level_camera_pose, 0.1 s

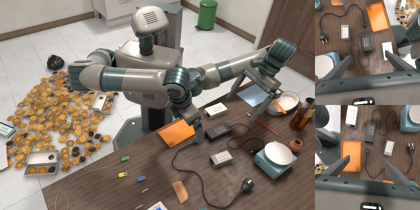R 122 674 558, 27 95 13, 45 0 -89, 128. L 338 670 665, -35 93 -14, -46 -4 89, 128. Camera 805, 0 70 71, 100 0 0
R531669390527595513545500411128 L585667416465593486454496589128

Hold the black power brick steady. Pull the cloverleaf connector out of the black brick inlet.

done
